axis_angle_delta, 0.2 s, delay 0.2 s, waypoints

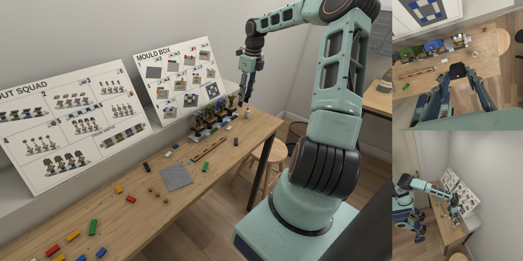R 480 -335 175, 0 1 -100, 9 -100 -1, 45. Base. Camera -35 394 635, 60 -51 -61, -64 -77 1

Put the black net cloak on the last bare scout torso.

position: 8.2 -1.5 2.7; rotation: -0.51 -0.32 0.79 0.4; gripper: 3.6
base: 0.0 0.0 0.0
